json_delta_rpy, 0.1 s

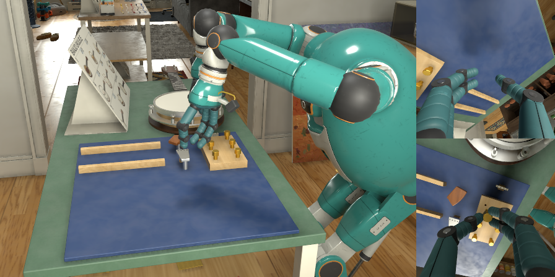R 485 82 125, 2 0 -100, -89 -45 -1, 8, tips 0 -12 145, 12 12 146, -12 13 146. L 540 322 135, 30 4 -95, 67 71 24, 30, tips 0 26 146, 12 -21 147, -12 -21 146. Base. Camera 601 1279 568, -9 -91 -41, -99 10 0

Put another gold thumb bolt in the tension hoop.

{"right": {"position": {"x": -0.2, "y": -19.5, "z": 4.8}, "rotation": {"roll": 0.0, "pitch": -1.2, "yaw": 10.0}, "grip": 0.00}, "left": {"grip": 0.22}}
